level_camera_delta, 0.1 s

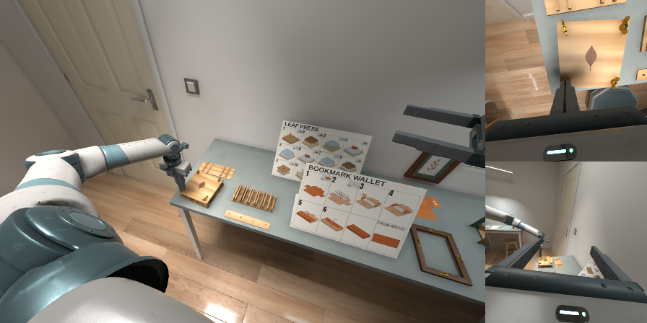R 376 259 393, -78 10 62, 62 0 78, 128. L -289 758 603, 0 100 0, 95 0 -32, 2. Base. Camera 833, 0 70 72, 100 0 0

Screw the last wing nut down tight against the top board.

R500500500500500500500 L500499500500500500538 B500500500
